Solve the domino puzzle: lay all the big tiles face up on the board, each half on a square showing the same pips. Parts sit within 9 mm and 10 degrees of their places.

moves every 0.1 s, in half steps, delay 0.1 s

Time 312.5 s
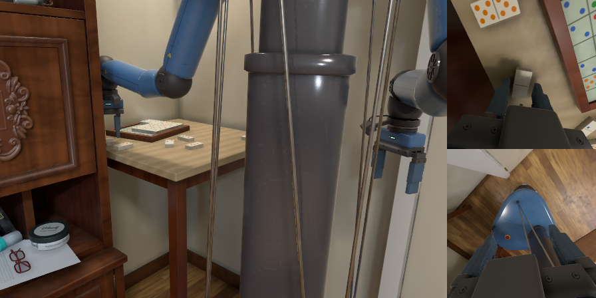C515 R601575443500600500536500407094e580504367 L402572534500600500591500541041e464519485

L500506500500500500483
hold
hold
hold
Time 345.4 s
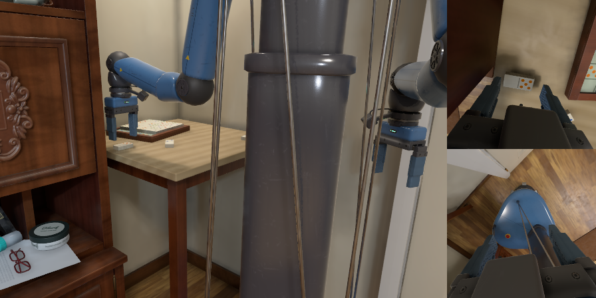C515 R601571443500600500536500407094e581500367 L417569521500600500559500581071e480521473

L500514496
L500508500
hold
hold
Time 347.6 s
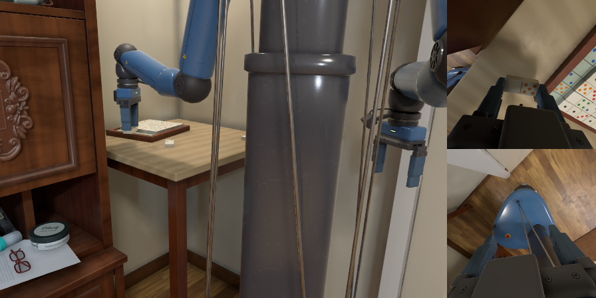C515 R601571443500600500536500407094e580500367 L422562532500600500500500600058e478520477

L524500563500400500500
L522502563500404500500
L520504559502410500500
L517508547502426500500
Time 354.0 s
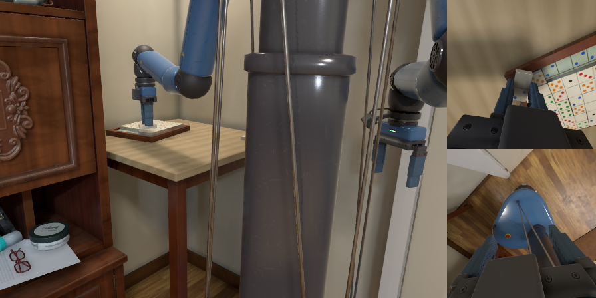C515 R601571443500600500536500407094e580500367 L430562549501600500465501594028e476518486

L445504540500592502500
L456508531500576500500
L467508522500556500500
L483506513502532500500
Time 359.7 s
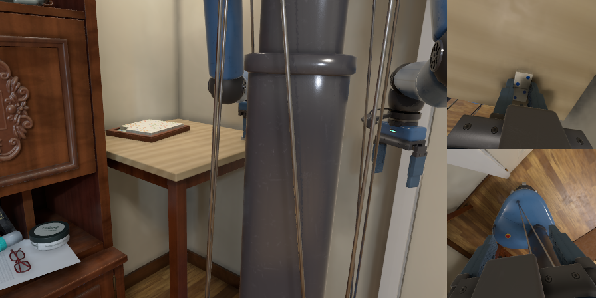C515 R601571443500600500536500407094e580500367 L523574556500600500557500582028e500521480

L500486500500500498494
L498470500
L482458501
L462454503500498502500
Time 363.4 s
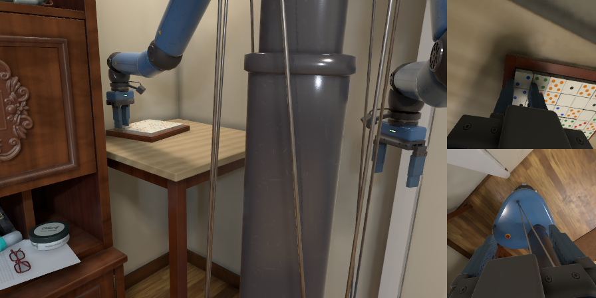C515 R601571443500600500536500407094e580500367 L403569566500600500546500589028e455501506

L500500500
hold
hold
hold
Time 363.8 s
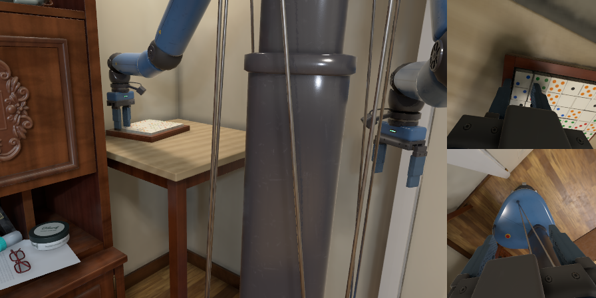C515 R601571443500600500536500407094e580500367 L403569566500600500546500589038e455501506

L500498500
L500490500
L500482498500502500500
L495482484500504500500
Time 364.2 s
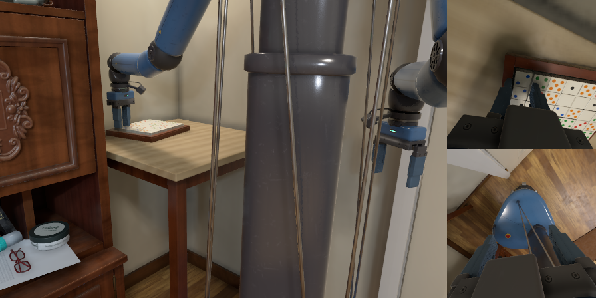C515 R601571443500600500536500407094e580500367 L403568567500600500546500589034e455501506

L488484469500508500540
L480478447500514500540
L473468430500518500540
L468450416500522500540
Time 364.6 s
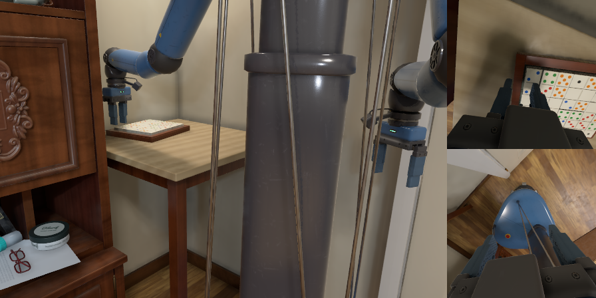C515 R601571443500600500536500407094e580500367 L401564560500600500552500586034e456504502

L468436412500524500540
L473436426500520500529
L480444445498514498500
L488466471
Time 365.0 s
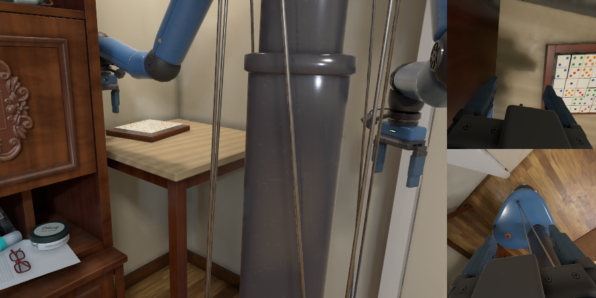C515 R601571443500600500536500407094e581500367 L394551542499600501565500576089e456508492

L493486490498502500500
L498496498
hold
hold
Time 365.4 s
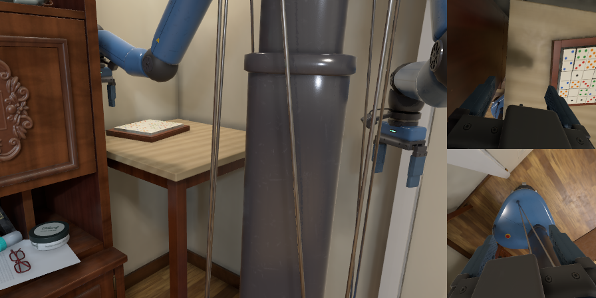C515 R601571443500600500536500407094e580500367 L393547538500600500568500574090e454508491

hold
hold
hold
hold
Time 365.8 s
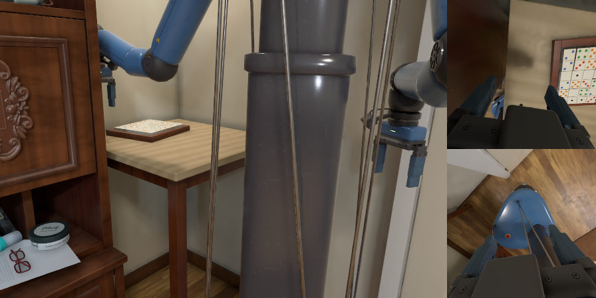C515 R601571443500600500536500407094e580500367 L393547538500600500567500574090e454508491

hold
hold
hold
hold
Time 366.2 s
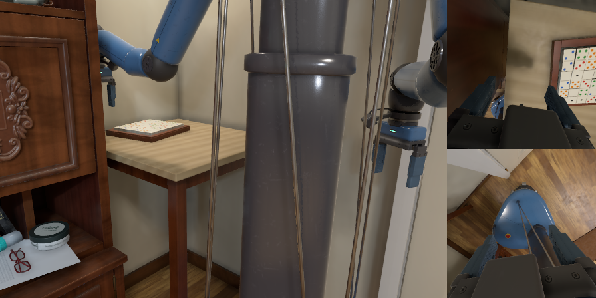C515 R601571443500600500536500407094e580500367 L393547538500600500567500574090e454508491

done
